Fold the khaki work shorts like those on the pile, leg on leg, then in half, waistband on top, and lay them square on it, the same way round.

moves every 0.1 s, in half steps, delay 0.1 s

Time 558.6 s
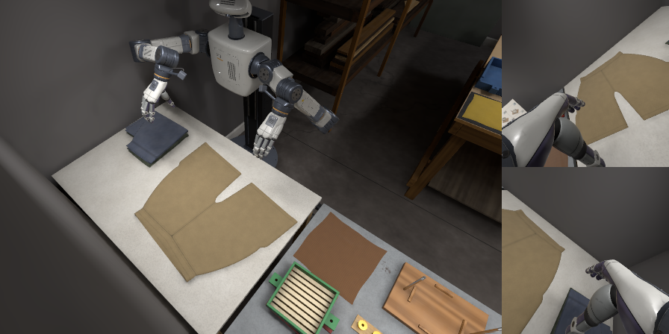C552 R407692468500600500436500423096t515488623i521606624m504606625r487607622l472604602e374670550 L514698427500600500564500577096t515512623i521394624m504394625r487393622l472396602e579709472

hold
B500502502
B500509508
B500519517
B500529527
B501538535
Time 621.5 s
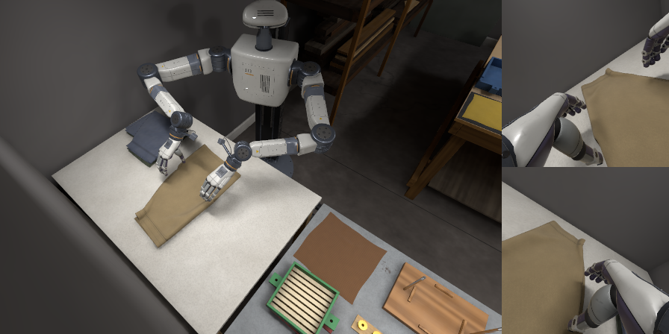C552 R412747439503599488430493429087t515496625i521598625m504597626r487598622l472598606e381692532 L458745407473596492568524569086t514504625i521402626m504403626r487402622l472403606e570704438

R538500466500490500500 L549500486502488501500 B502505473
R540500467500490500500 L552500485500490500500 B501505473
R541500465500488500500 L552500485500490500500 B501506473
R538500466500488500500 L552500485500488500500 B502505474
R536500465500488500500 L550500484500488500500 B502505473
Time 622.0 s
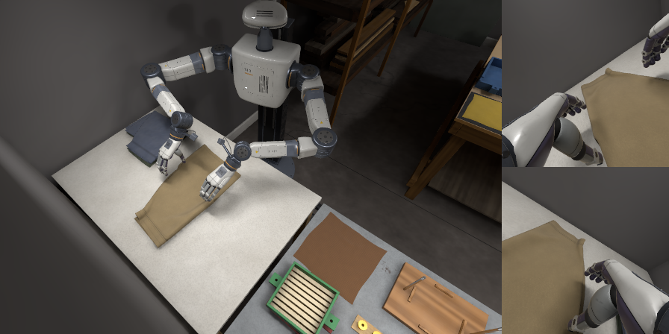C552 R412747439503599488430493429087t515496625i521598625m504597626r487598622l472598606e384693534 L458745407473596493568524570086t514504625i521402626m504403626r487402622l472403606e571704433

R537502463500488500500e515496463 L549500481500488500500e542496504 B501505473
R539500464498488499500 L550500484500490500500e540492503 B501505474
R541496465498488499500 L552498485500488500500 B501505474
R539500464500490500500 L551500482500488500500 B501505474
R538502466500490500500 L548500483500490500500 B501506474
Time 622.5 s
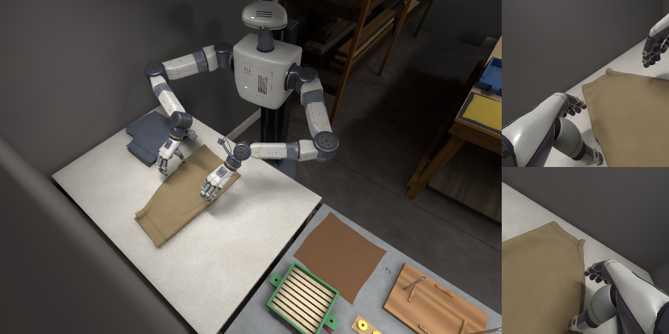C552 R412748438503599488430493429087t515496625i521598625m504597626r487598622l472598606e388693536 L458745406473596492567525570086t514504625i521402626m504403626r487402622l472403606e571704427

R536502465500490500500 L548502483500490500500 B501506473
R538500466500488500500 L550500484501490498500 B501505474
R536498465500490500500 L548500483501488498500 B500505475
R533500466500490500500e517498464 L546500484500490500500 B500505475
R535498467500490500500e516496466 L546500484500490500500 B501505475
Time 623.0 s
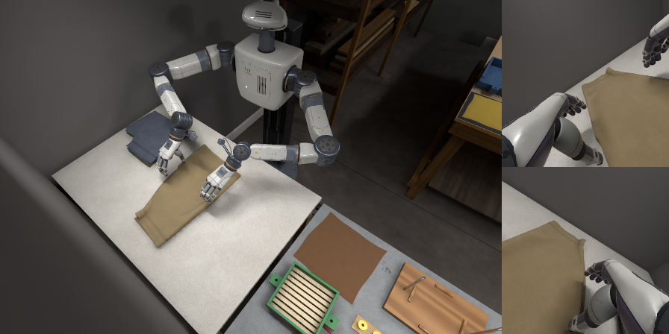C552 R412748439503599488430494429087t515496625i521598625m504597626r487598622l472598606e392694538 L458745406473596493567524570086t514504625i521402626m504403626r487402622l472403606e572704422

R534498464500488500500e516496466 L546500482500490500500 B500504475
R532500465500490500500e515500469 L544500482500490500500 B500504477
R532500470500490500500e515500469 L545500486500490500500 B500504477
R532500470498490499500 L541500485500490500500 B500505477
R532502470500490500500 L541502485500490500500e533488505 B500505478
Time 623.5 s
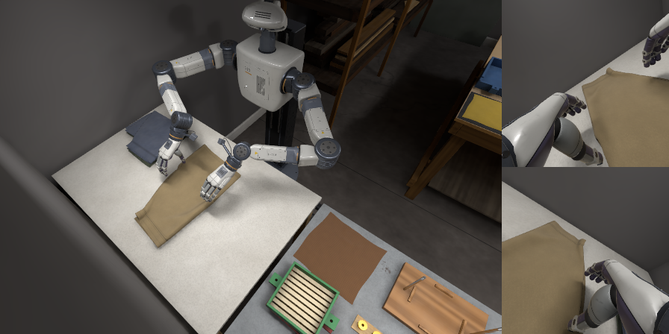C552 R412747439504599487430493429087t515496625i521598625m504597626r487598622l472598606e396694540 L458745406473596493567524570086t514504625i521402626m504403626r487402622l472403606e571703418

R530500469500492500500 L539500484500490500500e533488505 B500504479
R528500468500492500500 L538500486500492500500 B500504479
R527500472499492502500 L536500487500492500500 B500504480
R527500472500492500500 L535500484500492500500 B499504480
R527500472500492500500 L534500486500492500500 B499503481
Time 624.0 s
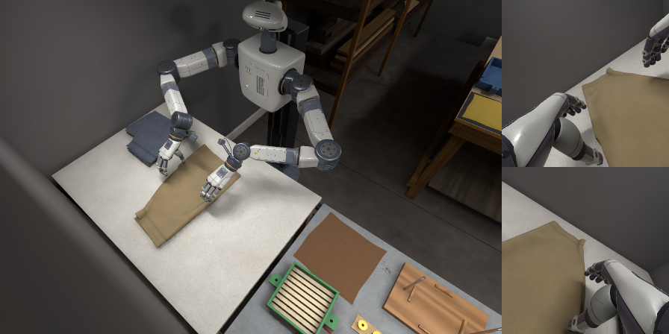C552 R412748438503599488430493429087t515496625i521598625m504597626r487598622l472598606e401694541 L458745406473596493567524570086t514504625i521402626m504403626r487402622l472403606e571701415

R526498474498492499500 L533500488500492500500 B500503482
R523500475500492500500 L531500489501492498500 B500503483
R521500476500492500500 L530500486501494498500 B500503484
R521500476500494500500 L529500488500494500500 B500503485
R522500479500494500500e510496480 L529500488500494500500 B499503485
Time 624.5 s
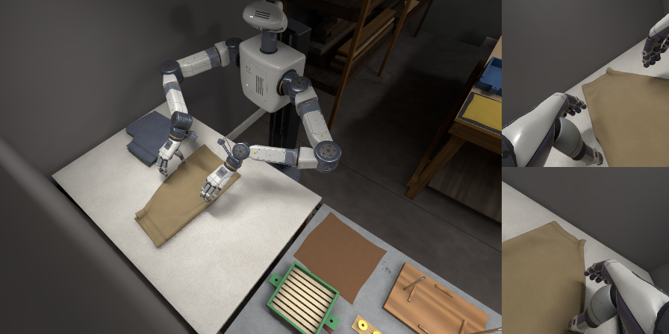C552 R412747438503599488430493428087t515496625i521598625m504597626r487598622l472598606e404695542 L459745406473596493567524570086t514504625i521402626m504403626r487402622l472403606e571700413

R519500480500494500500e510496482 L525500491500494500500 B499503486
R516500483e508498486 L524498490500494500500 B500502487
R516500483500496500500e508502486 L521500491 B500502488
R513502484500496500500e507502488 L519502491500496500500 B499502489
R513498484500494500500e506500490 L518500492500496500500 B499502490
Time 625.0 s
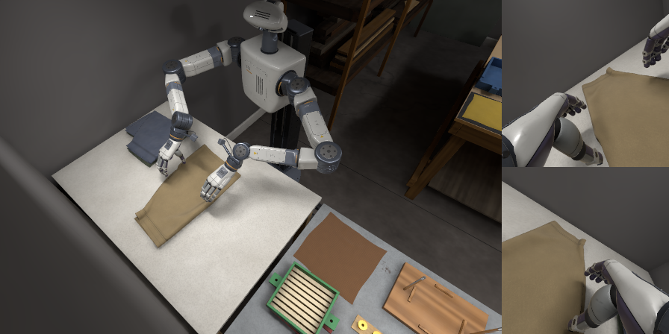C552 R412748438503599488430494429087t515496625i521598625m504597626r487598622l472598606e407695543 L459745406473596493568524570086t514504625i521402626m504403626r487402622l472403606e571699411

R514498486e506500490 L516500494500496500500 B500501492
R512500488500496500500e505496487 L514500493500496500500 B500501492
R507502488e504498491 L511502494e512498503 B500501493
R506500492500498500500 L510500496500498500500 B500501494
R507498494 L509496495500498500500 B500501496
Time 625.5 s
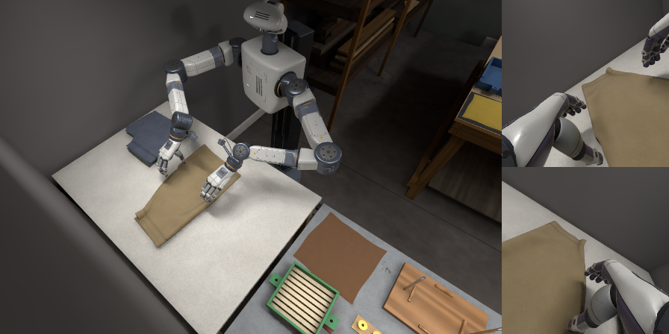C552 R412747438503599488430494429087t515496625i521598625m504597626r487598622l472598606e409694543 L458745406473596493567524570086t514504625i521402626m504403626r487402622l472403606e570698410

R506502496500498500500 L508500497 B499501496
R504500495 L505500498500498500500
R503500497 B500500498
hold
hold
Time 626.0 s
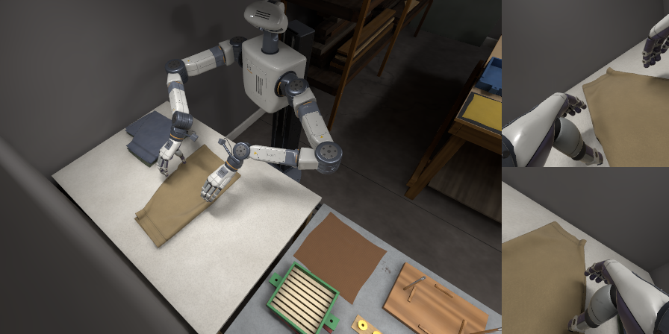C552 R413748438503599488430494429087t515496625i521598625m504597626r487598622l472598606e409695543 L459745406473596493567524570086t514504625i521402626m504403626r487402622l472403606e570698410

L500500500
hold
hold
hold
R500502500 L496502498
R500504500 L491506496503500499500
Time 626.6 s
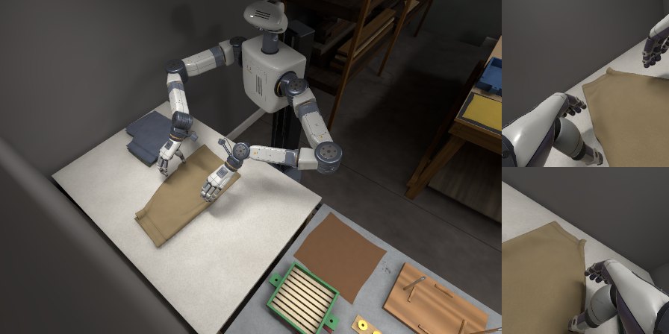C552 R413748438503599488430494429087t515496625i521598625m504597626r487598622l472598606e409695543 L459745406473596493567524570086t514504625i521402626m504403626r487402622l472403606e570698410

R500508500502500501500 L485510494503500497500
R498510499 L480514492504500495500
R498514499504500500500 L476518490505502493500
R498516499 L474522489508502492500
R500520500504502500500 L476524490508500492500
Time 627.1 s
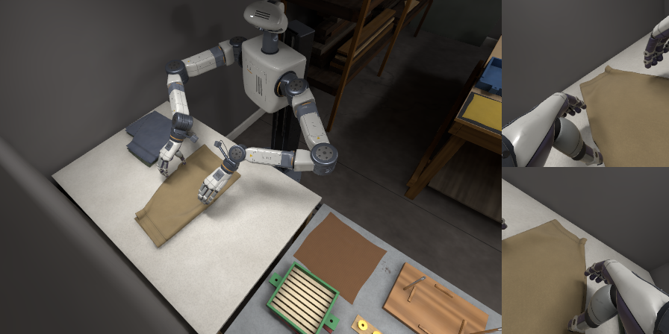C552 R412750438503599490430495428087t515496625i521598625m504597626r487598622l472598606e410696542 L454748404477597496569519570086t514504625i521402626m504403626r487402622l472403606e564700409

R500522500 L478528491508500492500
R500526500504500502500 L480530492508500492500
R498526499504500502500 L482530492508502492500
R498526499 L485528494508502492500
R498526499504502502500 L490528494507500494500
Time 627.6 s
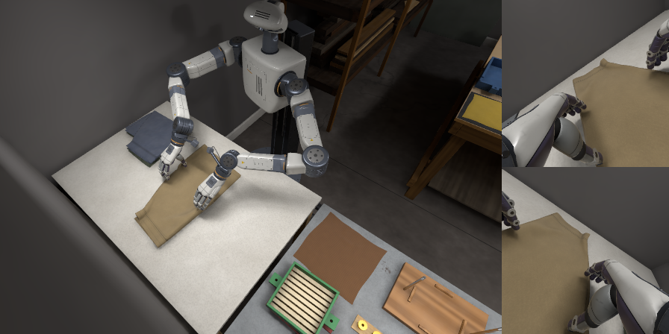C552 R412756438503600493430497429087t515496625i521598625m504597626r487598622l472598606e411699541 L450755403483599503570510571086t514504625i521402626m504403626r487402622l472403606e557702408

R500526500 L494526498507500494500
R500522500503500499500 L496524498504500495500
R500518500503500499500 L498518499504500495500
R500512500 L498514499
Lt501498500m500501500r500505500l500503501
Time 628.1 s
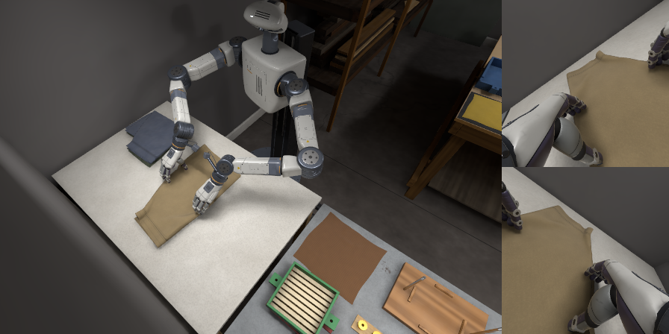C552 R412761438503600495430498429087t515496625i521598625m504597626r487598622l472598606e412701540 L448761402488599508570503571086t514504625i521402626m504403626r487402622l472403606e554704408

Lt501492501i500503501m500502500
Lt501487502i499506501m501504500
Lt500489501
Lt500495500i500503500r500501500
Lt500500499m500501500r500502500l499498499
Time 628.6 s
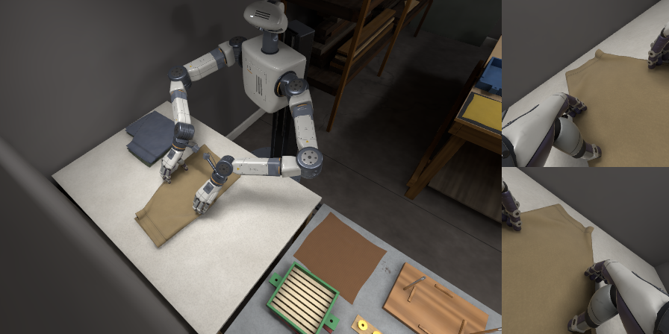C552 R412762438503600495429498429087t515496625i521598625m504597626r487598622l472598606e412701540 L448762402488599508570503571070t515492626i520408627m504406626r488406622l473409608e554704408

R500502500 L500502500t500505499i500498499
R500506500 L500504500r500503500l499499500
R500508500 L500506500t500504499i500499499m500501500r500503500l499499500
R500508500 L500508500t500503500
R500510500 L500508500r500502500
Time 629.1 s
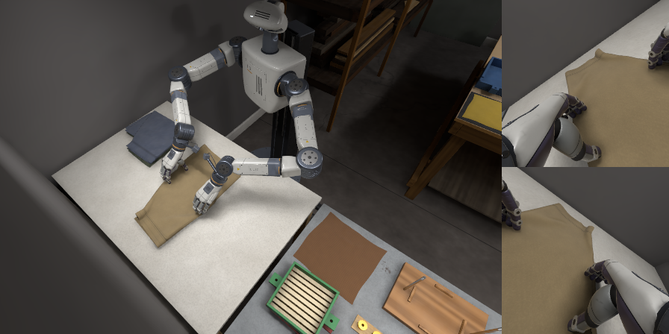C552 R412762438503600495429498429087t515496625i521598625m504597626r487598622l472598606e413702540 L448762402488599508570503571074t515496625i521407626m504407625r488410622l472409609e554704408

R500510500 L499508502t500502500m500502500r500502500l500501500
Rt500500499
R501510498 L500510500t500503499m500501500
Rt500503501i500497501m500499500r500494500l500495502 Ll500499500
R500510500t501515502i500491501m500495500r500493500 Lt500504500i500499500m500499500r500498500l500497499
